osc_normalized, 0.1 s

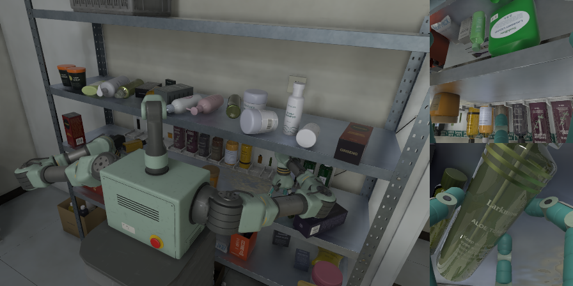R 523 -303 1009, -8 -13 -99, 58 80 -15, 63, tips 0 -51 147, 27 21 146, -27 21 146. L 326 394 1026, 46 -24 -85, 2 96 -27, 142, tips 0 82 147, 71 -41 147, -71 -41 147. Base. Camera -490 -422 1766, 81 38 -44, 45 -89 5

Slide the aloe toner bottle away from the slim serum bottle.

[0.013, 0.020, 0.003, 0.000, 0.000, 0.000, 0.30, 0.000, 0.017, -0.004, -0.016, -0.010, -0.006, 0.021, -0.014, -0.006, 0.000, 0.000, 0.000, 0.000, 0.000, 0.000, -1.00, 0.000, 0.000, 0.000, 0.000, 0.000, 0.000, 0.000, 0.000, 0.000, 0.000, 0.000, 0.000]
